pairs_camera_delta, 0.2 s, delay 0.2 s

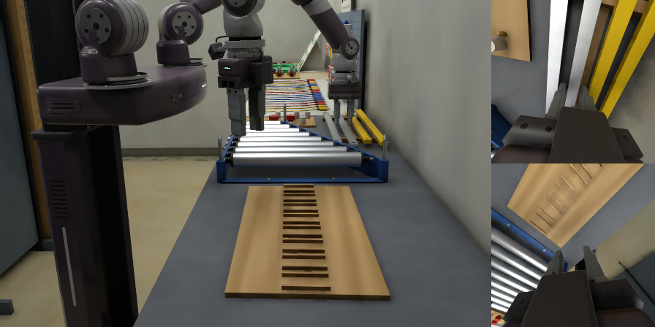R 4 -68 864, 3 96 28, -65 23 -72, 40. L 301 -128 1470, 3 96 28, 100 -1 -9, 28. Base. Camera 325, -3 -96 -28

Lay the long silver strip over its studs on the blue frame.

R: position x=+0 y=+0 z=+0 | L: position x=+0 y=+0 z=+0 grip=-28 | base forward=+0 left=+0 turn_left=+0.0
